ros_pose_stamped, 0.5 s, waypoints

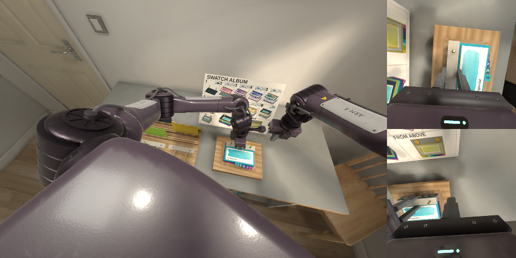R 595 -58 153, 1 0 -100, 45 -89 0, 0. L 508 49 83, 12 -23 -97, -89 -45 0, 26. Base. Head 39 58. Camera 111 44 752, 41 33 -85, 62 -78 0
right_pose: {position: {x: 0.5952, y: -0.0582, z: 0.1529}, orientation: {x: 0.973, y: 0.231, z: 0.003, w: 0.001}}
right_gripper: {position: 0.0000}
left_pose: {position: {x: 0.5076, y: 0.0490, z: 0.0834}, orientation: {x: 0.845, y: -0.519, z: 0.111, w: 0.070}}
left_gripper: {position: 0.0259}
base: {forward: 0.0000, left: 0.0000, turn_left: 0.000}
head: {pan: 0.674, tilt: 1.014}

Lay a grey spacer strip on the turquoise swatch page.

right_pose: {position: {x: 0.5952, y: -0.0583, z: 0.1533}, orientation: {x: 0.973, y: 0.231, z: 0.003, w: 0.002}}
left_pose: {position: {x: 0.5076, y: 0.0483, z: 0.0828}, orientation: {x: 0.846, y: -0.518, z: 0.110, w: 0.069}}
left_gripper: {position: 0.0409}
base: {forward: 0.0001, left: 0.0000, turn_left: 0.000}
